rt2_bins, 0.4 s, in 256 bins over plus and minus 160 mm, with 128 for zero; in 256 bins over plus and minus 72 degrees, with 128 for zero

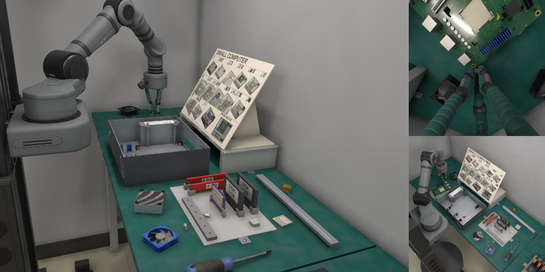R 457 393 32, 0 0 -100, -98 18 0, 12. Base. Camera 104 -1002 491, 37 86 -35, 93 -37 5

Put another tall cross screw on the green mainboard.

0 128 128 132 128 128 128 236 128 128 128
